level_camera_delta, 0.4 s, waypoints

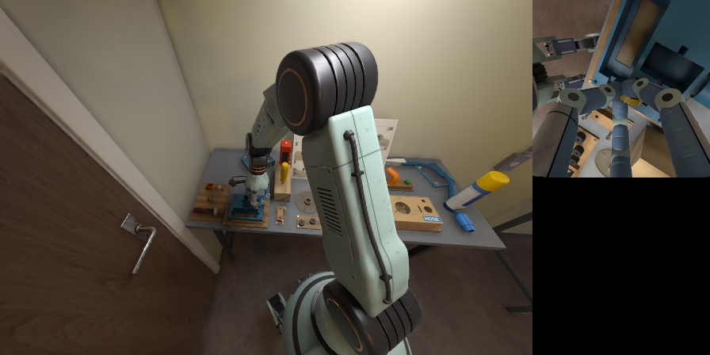R -42 615 360, -7 94 -34, 16 35 92, 2, tips 0 -6 145, 7 4 147, -13 6 146. Base. Camera 690, 0 78 63, 100 0 0

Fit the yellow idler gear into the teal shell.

R499508500500499500498t500503498i492496496m508497497 B500500500
